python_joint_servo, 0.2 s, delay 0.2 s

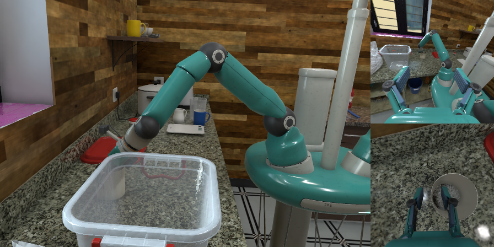R joints 66 27 96 -88 30 -69, 205 -779 913, -16 -64 -75, -97 23 0, 42. L joints 7 8 98 58 107 77, 347 116 1313, -33 -94 -10, -94 31 12, 96. Torso joints 563. Camera 1020 -512 1324, -96 -1 -27, -3 100 5
right.servo_j([1.149, 0.477, 1.670, -1.531, 0.516, -1.202])
right.gripper.move(0.042)
left.servo_j([0.116, 0.134, 1.706, 1.008, 1.872, 1.349])
left.gripper.move(0.096)
torso.move(0.563)

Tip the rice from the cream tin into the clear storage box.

right.servo_j([1.155, 0.494, 1.663, -1.557, 0.511, -1.177])
